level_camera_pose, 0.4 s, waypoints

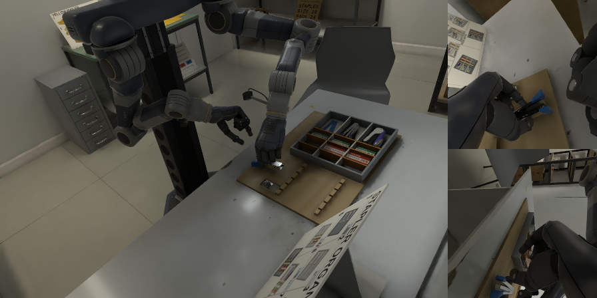R -23 566 781, 56 70 -43, 65 -5 76, 17, tips 15 24 125, 15 69 126, 6 43 74, -10 40 66, -21 39 59. L 35 607 695, -1 100 1, 48 0 88, 9, tips 15 -29 124, 16 -63 125, 6 -44 70, -10 -41 62, -22 -39 57. Base. Camera 1397, -10 61 79, 99 16 0
R494641445556570457565495576017t500500500i500500500m500500500r500500500l500500500 L509652424499600501548500588009t500500500i500500500m500500500r500500500l500500500 B500500500

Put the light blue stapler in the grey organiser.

R494642445556571456565495576017i501500500m500500499r500501499l499500499 L518642430499600500528500596000t500496499i500503499
